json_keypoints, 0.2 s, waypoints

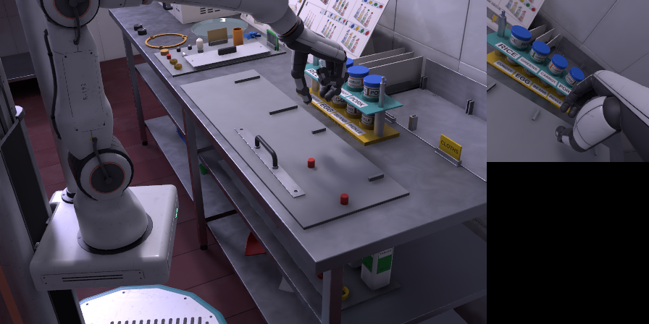R 553 248 148, 1 1 -100, 93 37 1, 30, tips 22 41 176, 34 92 178, 9 92 177, -14 57 93, -30 56 84. Camera 378 -976 722, -1 85 -53, 100 -2 -5
{"arm": {"points": [551.5, 247.0, 268.3, 529.6, 239.1, 148.0, 576.0, 257.4, 148.7], "thumb": [21.8, 41.3, 176.0], "index": [33.7, 92.4, 177.5], "middle": [8.6, 92.4, 177.2], "ring": [-14.2, 57.1, 93.1], "little": [-30.1, 55.6, 84.3]}}

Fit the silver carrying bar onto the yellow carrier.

{"arm": {"points": [506.1, 225.7, 249.7, 487.6, 219.0, 129.7, 523.3, 233.0, 129.6], "thumb": [21.8, 50.3, 174.0], "index": [32.7, 86.4, 176.5], "middle": [8.6, 87.4, 176.2], "ring": [-14.2, 57.1, 92.1], "little": [-30.1, 55.6, 83.3]}}
